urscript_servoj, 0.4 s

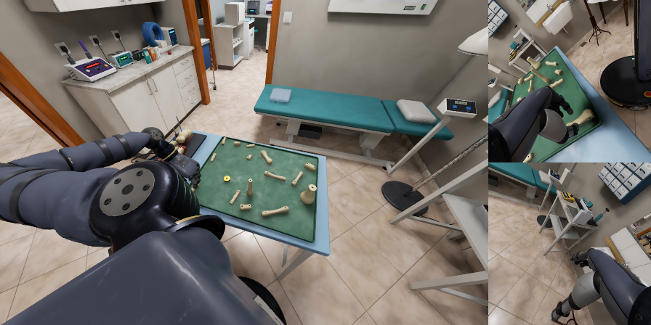R joints 40 124 -41 121 100 -45 23, 383 -492 284, 0 0 -100, 99 -17 0, 96, tips 15 -12 123, 21 106 124, 4 106 125, -13 107 122, -28 104 102. L joints 98 134 -117 114 114 -69 -90, 171 482 53, -1 1 -100, -50 87 1, 10, tips 15 -28 124, 16 -63 125, 6 -43 74, -10 -41 66, -21 -40 59. Torso joints 720. Base. Head 51 48. Camera 100 61 591, 43 52 -74, 77 -63 0
servoj([0.7023, 2.1598, -0.7233, 2.1120, 1.7468, -0.7925, 0.4008]) # right
rq_move(0) # right
set_thumb([0.015, -0.012, 0.123]) # right
set_index([0.021, 0.106, 0.124]) # right
set_middle([0.004, 0.106, 0.125]) # right
set_ring([-0.013, 0.107, 0.122]) # right
set_little([-0.028, 0.104, 0.102]) # right
servoj([1.7158, 2.3431, -2.0375, 1.9870, 1.9938, -1.2125, -1.5684]) # left
rq_move(228) # left
set_thumb([0.015, -0.028, 0.124]) # left
set_index([0.016, -0.063, 0.125]) # left
set_middle([0.006, -0.043, 0.074]) # left
set_ring([-0.010, -0.041, 0.066]) # left
set_little([-0.021, -0.040, 0.059]) # left
set_torso([0.720])
set_base([0.000, 0.000, 0.0000])
set_head([0.8837, 0.8307])

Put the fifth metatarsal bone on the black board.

servoj([1.7241, 2.3259, -2.1052, 1.9780, 1.9511, -1.1522, -1.5761]) # left
rq_move(233) # left
set_thumb([0.014, -0.029, 0.124]) # left
set_index([0.015, -0.064, 0.125]) # left
set_middle([0.006, -0.043, 0.075]) # left
set_little([-0.021, -0.039, 0.059]) # left
set_base([0.000, 0.000, 0.0003])
set_head([0.8821, 0.8308])
